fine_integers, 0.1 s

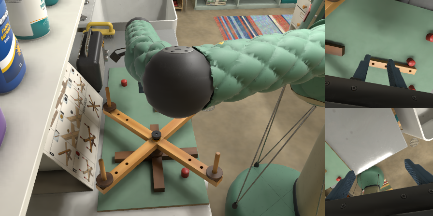R 733 -333 270, 0 0 -100, 0 -100 0, 110. L 673 185 114, 0 0 -100, 31 -95 -1, 38. Camera 399 1017 769, 17 -73 -66, -97 -24 1
73309,-33341,27021,31401,-7,-39,11000,67325,18504,11377,-30977,-4911,34,3790

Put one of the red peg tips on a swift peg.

73311,-33348,26982,31390,-9,-32,11000,71069,14451,9508,-31029,-4889,-39,3790
